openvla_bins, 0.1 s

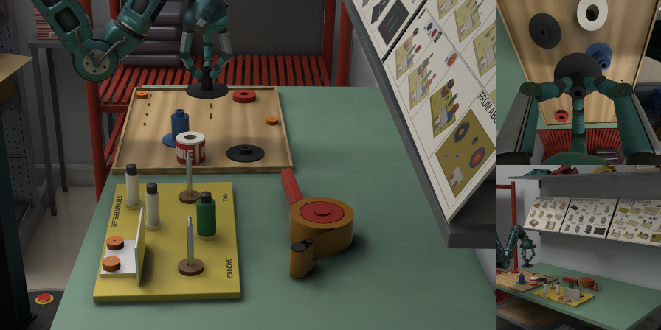R -86 -197 1580, -1 90 44, -85 -24 46, 18, tips 0 -18 152, 15 9 152, -15 8 152. Base. Camera 688, 1 -90 -44

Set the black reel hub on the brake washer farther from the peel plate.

131 134 111 128 134 131 6 128 127 127 129 128 128 128 128 128 128 128 128
